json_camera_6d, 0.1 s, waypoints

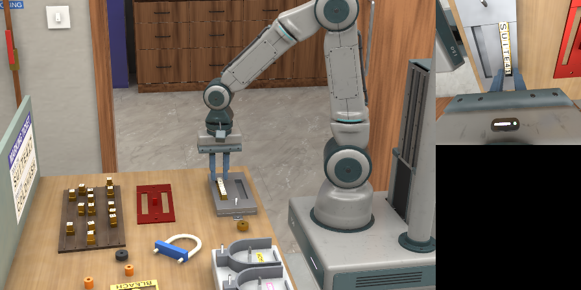R 4 78 1590, 0 92 39, -99 5 -11, 21. Base. Camera 737, 0 -92 -39
{"arm": {"position": [0.004, 0.078, 1.590], "rotation": [0.124, 0.385, -0.915, -0.992, 0.050, -0.113], "gripper": 0.021}, "base": [0.000, 0.000, 0.000]}

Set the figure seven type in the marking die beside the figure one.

{"arm": {"position": [-0.003, 0.063, 1.581], "rotation": [0.117, 0.381, -0.917, -0.993, 0.047, -0.107], "gripper": 0.021}, "base": [0.000, 0.000, 0.000]}
